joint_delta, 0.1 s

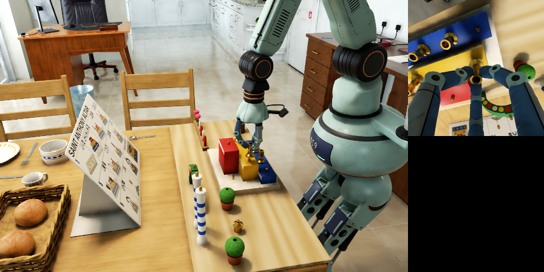R joints -11 17 131 -3 24 -26, 343 69 156, 1 0 -100, 77 64 1, 12, tips 0 -13 146, 12 7 146, -13 8 146. Torso joints 284. Base. Camera 636 922 663, -15 -87 -47, -98 18 -2

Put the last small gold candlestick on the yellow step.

R502501500505497493488t500507497i490493494m509495495
